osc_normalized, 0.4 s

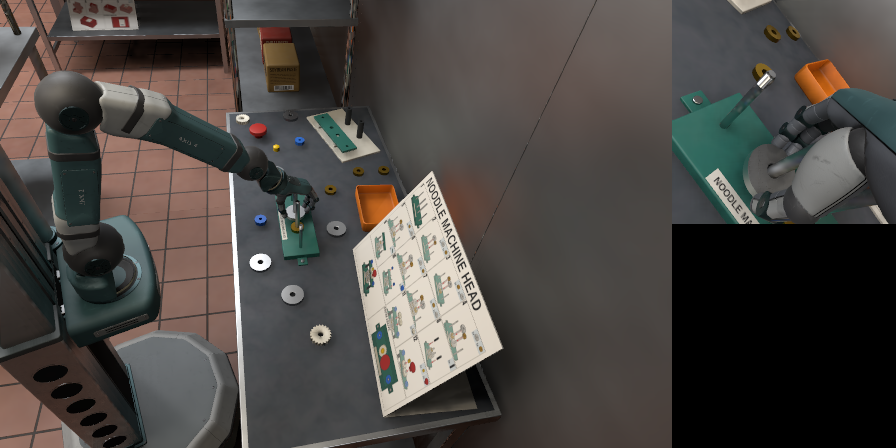R 527 11 41, 0 0 -100, 100 -1 0, 44, tips 15 17 125, 24 76 125, 7 76 125. Base. Camera 193 -738 883, 36 58 -73, 89 -46 7

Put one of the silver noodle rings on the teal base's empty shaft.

[0.001, 0.000, -0.045, 0.000, 0.000, 0.000, 0.39, 0.000, -0.013, 0.003, 0.000, 0.000, 0.000, 0.000, 0.007, 0.003, 0.000, 0.000, 0.000]
